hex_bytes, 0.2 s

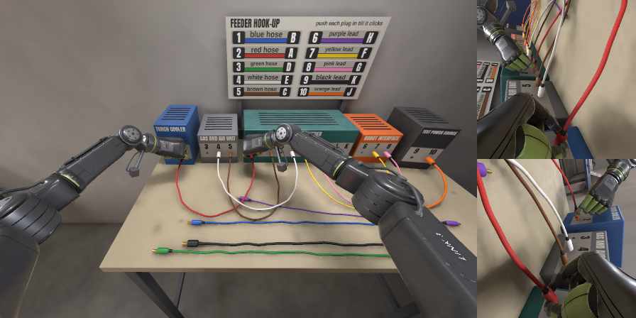R 52 451 602, 0 78 62, -100 -1 0, 3, tips 16 33 124, 22 58 126, 7 45 62, -10 44 56, -22 42 51. L -230 450 580, 3 77 64, -100 0 4, 4, tips 16 -33 124, 16 -59 125, 6 -45 63, -10 -43 56, -22 -42 51. Base. Camera 517, 0 62 79, 100 0 0

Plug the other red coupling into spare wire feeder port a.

7DF7F380E7BC6C67A1FFF81F8637C281E79F7C38008008008008008008008008007E681081982470783EFFF8017E37F68028197F3800800800800800800800800800800800800
